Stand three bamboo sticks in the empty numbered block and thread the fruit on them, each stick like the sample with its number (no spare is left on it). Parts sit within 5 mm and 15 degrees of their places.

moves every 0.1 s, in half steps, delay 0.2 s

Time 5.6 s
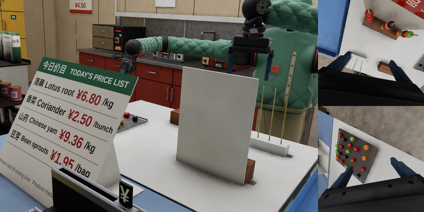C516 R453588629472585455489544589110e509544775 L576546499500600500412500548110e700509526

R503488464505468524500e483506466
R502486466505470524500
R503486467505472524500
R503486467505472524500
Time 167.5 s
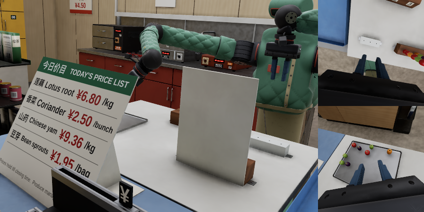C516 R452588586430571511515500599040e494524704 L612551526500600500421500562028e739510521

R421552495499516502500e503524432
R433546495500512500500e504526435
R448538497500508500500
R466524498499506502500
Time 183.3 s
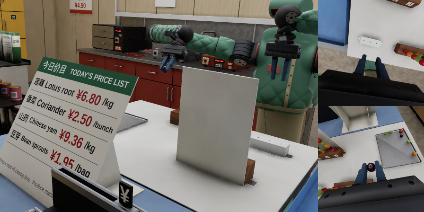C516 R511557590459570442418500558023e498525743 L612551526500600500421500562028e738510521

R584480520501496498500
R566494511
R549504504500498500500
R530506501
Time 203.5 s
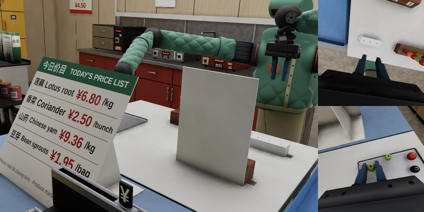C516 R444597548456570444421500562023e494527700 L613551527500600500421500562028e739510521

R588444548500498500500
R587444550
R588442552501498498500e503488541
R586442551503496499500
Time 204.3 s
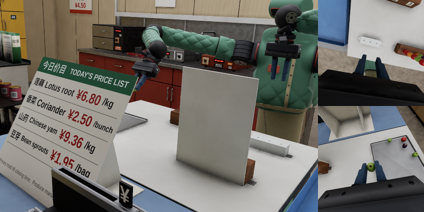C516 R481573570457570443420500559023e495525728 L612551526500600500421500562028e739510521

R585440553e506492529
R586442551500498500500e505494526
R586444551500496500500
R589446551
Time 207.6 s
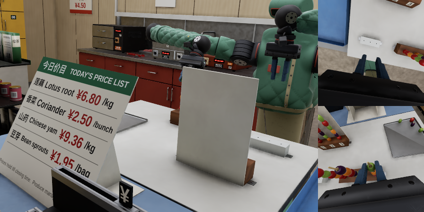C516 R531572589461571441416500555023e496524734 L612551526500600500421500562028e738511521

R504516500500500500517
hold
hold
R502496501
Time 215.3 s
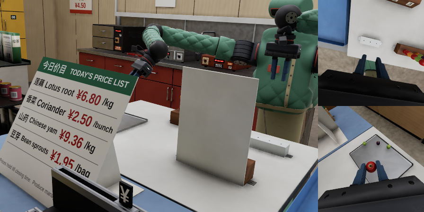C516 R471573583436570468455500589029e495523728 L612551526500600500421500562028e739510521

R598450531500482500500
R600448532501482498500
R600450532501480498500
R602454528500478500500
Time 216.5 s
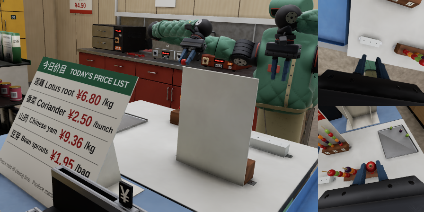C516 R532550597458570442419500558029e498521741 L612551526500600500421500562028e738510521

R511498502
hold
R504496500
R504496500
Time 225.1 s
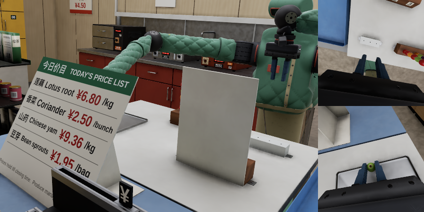C516 R423606548456571445422500562023e494530695 L612551526500600500421500562028e739510521

R588446536
R591448538500498500500e501484545
R590450540
R588448541501498498500
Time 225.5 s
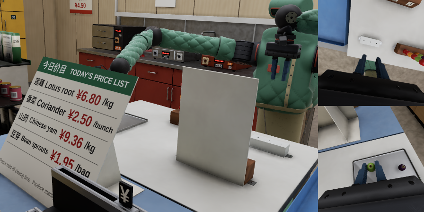C516 R441593556456570444421500562023e494525710 L612551526500600500421500562028e739510521

R588448541501496498500
R589448542
R590446544e505492535
R587448542500498500500e505492531
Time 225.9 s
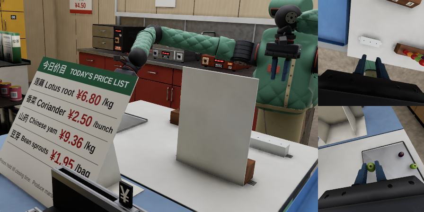C516 R460582565457570443420500560023e494525723 L612551526500600500421500562028e739510521

R587448542e504498528
R587450542501498498500e504498528
R587448542e505496524
R588450543501498498500e505496519
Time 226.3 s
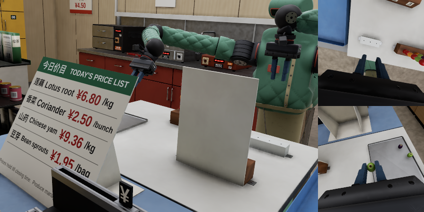C516 R478571574458570443420500559023e496524734 L612551526500600500421500562028e739510521

R590448544502496501500
R589450542
R590452540501498498500
R591454538501498498500
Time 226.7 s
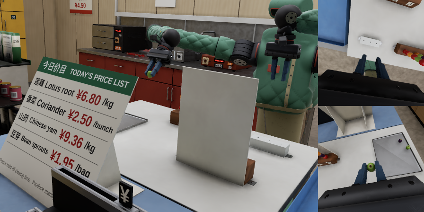C516 R497561584458570442419500558023e497525741 L612551526500600500421500562028e739510521

R596458539
R595462536500496500500e504478498
R593474528e502476489
R586488519501496498500
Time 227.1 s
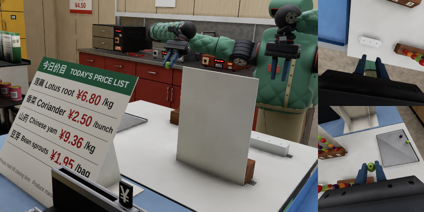C516 R517551592459570442418500557023e498523744 L612551526500600500421500562028e738510521

R568504508
R548510501
R532508501
R520502502
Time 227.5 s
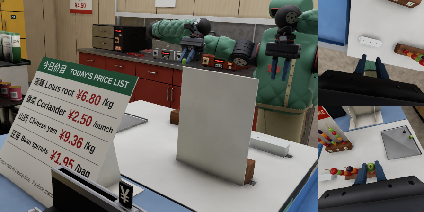C516 R533550596461571441417500555023e498520740 L612551526500600500421500562028e738511521

R510498503
R505496503
hold
hold
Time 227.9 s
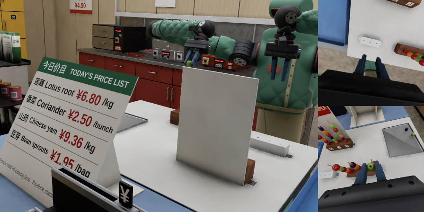C516 R536552596461571441417500555023e498519739 L612551526500600500421500562028e738511521

hold
hold
R493498484
R482498471
R480500467
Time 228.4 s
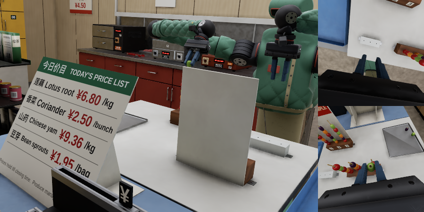C516 R535551595461571441416500555023e498519738 L612551526500600500421500562028e738511521

R483502474e497490475
R492504486e499490483
R499506495
R503510499
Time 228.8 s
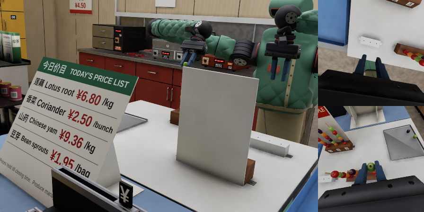C516 R531553589461571441417500555023e497517735 L612551526500600500421500562028e738510521

R503518502
R503530502
R504542500
R504548500
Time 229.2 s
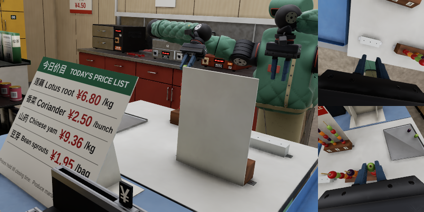C516 R531558589461571441417500555023e497519735 L612551526500600500421500562028e738510521

R503544502
R505530503
R503512502499498502517
R503502502
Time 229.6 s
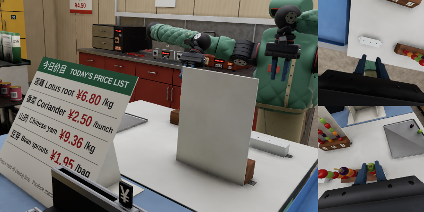C516 R531568589461571441417500555023e496522734 L612551526500600500421500562028e738510521

R503498502500500500500
hold
hold
hold
R511488513
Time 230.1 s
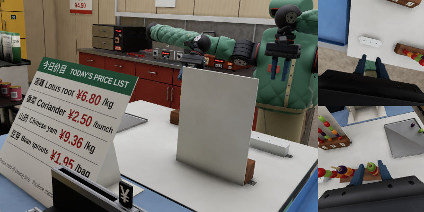C516 R531568589461571441416500555040e496523734 L612551526500600500421500562028e738510521

R519480527e504494509
R528470542
R530464555
R507460562
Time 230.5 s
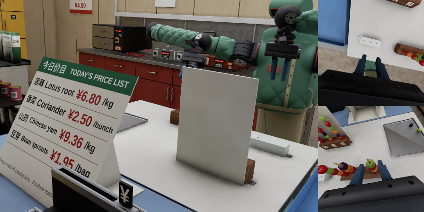C516 R533566593461571441416500555040e497522737 L612551526500600500421500562028e738510521

R482460566
R462460564
R453462558
R462470545
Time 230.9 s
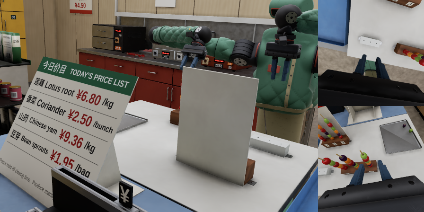C516 R531557608462570440416500554040e500532755 L612551527500600500421500562028e738510521

R478480529
R492488514
hold
hold
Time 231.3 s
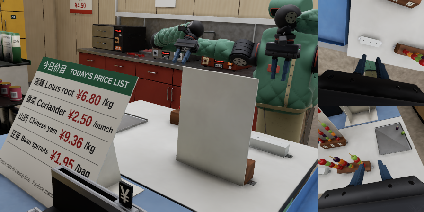C516 R525552615462571440416500554040e503538763 L612551526500600500421500562028e738511521

hold
hold
hold
hold
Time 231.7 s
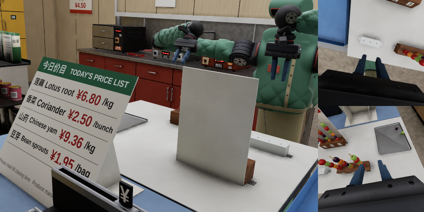C516 R525553615462571441416500555040e503539764 L612551526500600500421500562028e738511521

hold
hold
hold
hold
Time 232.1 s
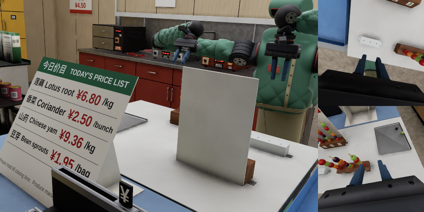C516 R525553615461571441416500555040e503539764 L612551526500600500421500562028e738511521

hold
hold
hold
hold
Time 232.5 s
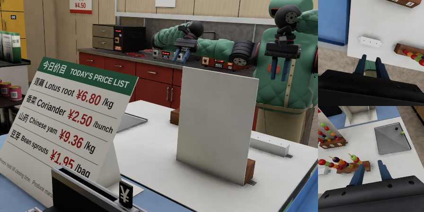C516 R525553615461571441416500555040e503539764 L612551526500600500421500562028e738511521

done
